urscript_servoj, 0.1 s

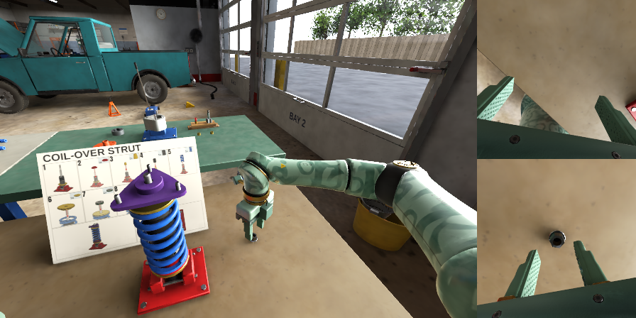R joints 88 56 -81 102 -134 106 -5, 533 -306 47, -1 -1 -100, 29 -96 1, 46. L joints 118 53 -103 113 127 -101 111, 501 239 137, 0 0 -100, 35 -94 0, 110. Torso joints 179. Base. Head -33 30. Camera 218 -49 515, 73 -47 -50, -54 -84 0
servoj([1.5436, 0.9827, -1.4070, 1.7731, -2.3446, 1.8430, -0.0921]) # right
rq_move(148) # right
servoj([2.0671, 0.9176, -1.7956, 1.9775, 2.2083, -1.7632, 1.9437]) # left
rq_move(0) # left
set_torso([0.179])
set_base([0.000, 0.000, 0.0000])
set_head([-0.5676, 0.5176])

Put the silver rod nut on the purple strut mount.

servoj([1.5337, 0.9724, -1.4236, 1.7512, -2.3405, 1.8088, -0.1797]) # right
